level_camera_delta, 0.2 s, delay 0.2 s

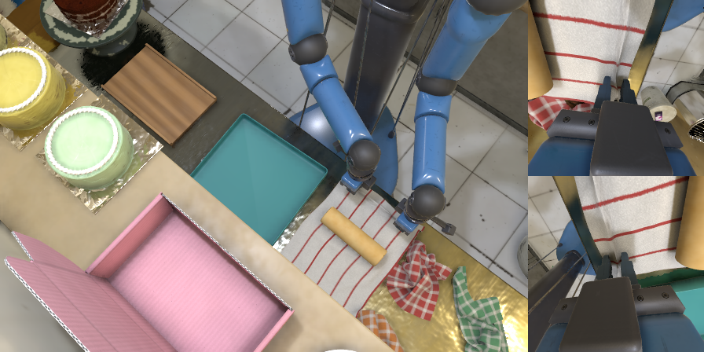R 195 1241 394, 4 100 -3, -68 0 -73, 20. L 325 1245 284, 0 100 -1, 69 0 73, 20. Base. Camera 2078, -5 94 33, 100 5 0

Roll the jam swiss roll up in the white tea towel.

R500504500500500500500 L500502500500500500499 B500500500
